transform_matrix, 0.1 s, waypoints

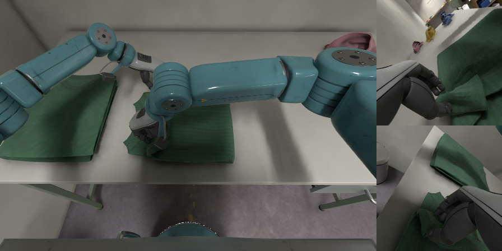R 392 95 854, -7 -18 -98, 34 92 -19, 29, tips 15 25 125, 21 69 125, 4 68 126. L 601 95 853, 3 -16 -99, -18 97 -16, 27, tips 15 -26 125, 21 -68 125, 4 -68 126. Base. Head 0 57. Camera 161 0 1291, 54 0 -84, 0 -100 0
right matrix: -0.939 0.337 -0.068 0.392 0.344 0.921 -0.183 0.095 0.001 -0.195 -0.981 0.854; gripper: 0.029; thumb: 0.015 0.025 0.125; index: 0.021 0.069 0.125; middle: 0.004 0.068 0.126
left matrix: -0.984 -0.175 0.032 0.601 -0.178 0.971 -0.161 0.095 -0.003 -0.164 -0.986 0.853; gripper: 0.027; thumb: 0.015 -0.026 0.125; index: 0.021 -0.068 0.125; middle: 0.004 -0.068 0.126
base: 0.000 0.000 0.000
head: 0.000 0.998

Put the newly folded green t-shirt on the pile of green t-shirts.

right matrix: -0.939 0.340 -0.049 0.392 0.343 0.930 -0.133 0.093 0.001 -0.141 -0.990 0.854; gripper: 0.034; thumb: 0.015 0.021 0.125; index: 0.021 0.072 0.125; middle: 0.004 0.072 0.126
left matrix: -0.984 -0.176 0.024 0.601 -0.177 0.978 -0.110 0.092 -0.004 -0.113 -0.994 0.853; gripper: 0.032; thumb: 0.015 -0.022 0.125; index: 0.021 -0.072 0.125; middle: 0.004 -0.072 0.126
base: 0.000 0.001 0.000
head: 0.000 0.990
